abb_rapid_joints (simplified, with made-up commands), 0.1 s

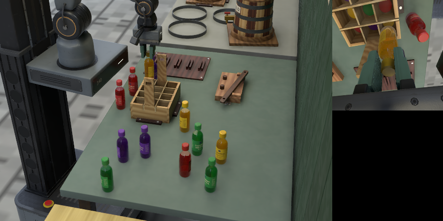R joints -9 0 138 -1 42 -90, 344 42 194, 0 -1 -100, -99 -16 0, 20. Torso joints 529. Base. Camera 1018 -1358 993, -33 76 -56, 92 39 -1
MoveAbsJ [-8.6,-0.5,138.1,-0.6,42.5,-90.3], v10, fine, tool0;
g_MoveTo 20.4;
Set_torso [528.9];
Set_base [0.0,0.0,0.0];

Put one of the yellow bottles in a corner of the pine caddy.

MoveAbsJ [-8.6,-0.1,138.3,-0.6,41.9,-90.3], v20, fine, tool0;
g_MoveTo 14.3;
